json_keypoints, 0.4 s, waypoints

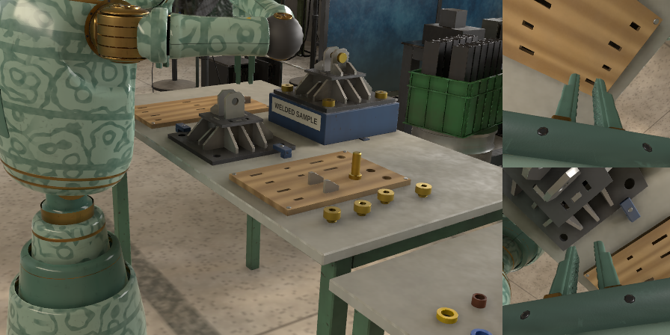R 450 -86 1024, 1 1 -100, 90 -44 0, 20. L 430 362 984, 0 1 -100, -96 -27 0, 18. Base. Camera -393 -1426 1376, 51 79 -35, 84 -54 2
{"right": {"points": [449.3, -87.0, 1144.1, 431.9, -77.1, 1024.0, 468.2, -94.9, 1024.1]}, "left": {"points": [430.7, 361.3, 1104.3, 412.3, 357.0, 984.3, 448.6, 367.4, 984.3]}, "base": [0.0, 0.0, 0.000]}

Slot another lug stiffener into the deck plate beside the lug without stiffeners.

{"right": {"points": [456.9, -190.4, 1100.7, 443.8, -172.9, 980.8, 470.0, -207.5, 980.7]}, "left": {"points": [430.3, 360.8, 1104.9, 411.8, 356.6, 984.9, 448.2, 367.0, 984.9]}, "base": [0.3, -0.1, 0.000]}
